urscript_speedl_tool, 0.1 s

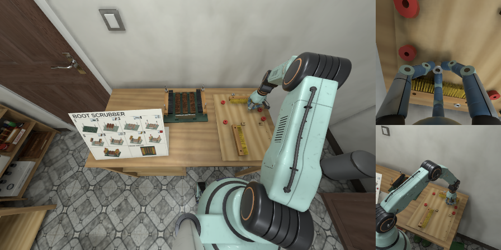R 439 712 519, 0 100 1, -97 0 24, 16, tips 0 -17 146, 13 7 146, -15 9 146. Base. Head 0 62. Camera 741, 0 88 47, 100 0 0

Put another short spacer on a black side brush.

speedl(in_tool([-0.001, 0.000, -0.119, 0.00, 0.00, 0.00]), a=5)
rq_move(252)
set_thumb([0.000, 0.000, 0.000])
set_index([0.000, 0.000, 0.000])
set_middle([0.000, 0.000, 0.000])
set_base([0.000, 0.000, 0.00])
set_head([0.00, 0.00])
